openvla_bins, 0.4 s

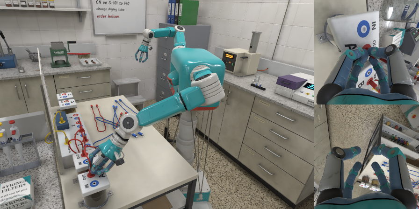R -139 -364 1649, -33 86 39, 9 44 -89, 34, tips 0 -24 124, 24 0 123, 0 24 123, -24 0 123. L -221 235 714, -62 78 2, -17 -10 -98, 3, tips 0 12 119, 3 0 120, 0 -5 121, -16 0 121. Base. Camera 649, 4 -90 -44

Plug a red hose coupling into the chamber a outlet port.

128 128 128 128 128 128 69 128 128 128 128 128 128 128 128 128 128 128 128 128 127 128 128 128 128 71 128 158 147 171 128 161 128 84 162 90 128 158 128 128 128
